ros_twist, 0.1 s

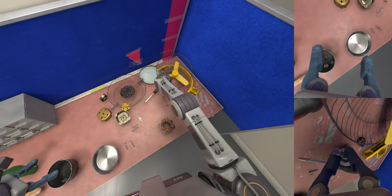R 516 -288 57, -5 -43 -90, 46 -81 36, 7. L 240 342 307, 36 -22 -91, -62 -78 -5, 72. Base. Head -17 66. Camera 217 -17 714, 39 -12 -91, -29 -96 0

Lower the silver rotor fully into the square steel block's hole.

right_twist: {linear: {x: -0.014, y: -0.012, z: 0.065}, angular: {x: 0.72, y: 0.01, z: 0.25}}
right_gripper: {position: 0.000}
left_twist: {linear: {x: 0.000, y: 0.000, z: 0.000}, angular: {x: 0.00, y: 0.00, z: 0.00}}
left_gripper: {position: 0.072}
cmd_vel: {linear: {x: 0.000, y: 0.000}, angular: {z: 0.00}}
head: {pan: 0.00, tilt: 0.00}
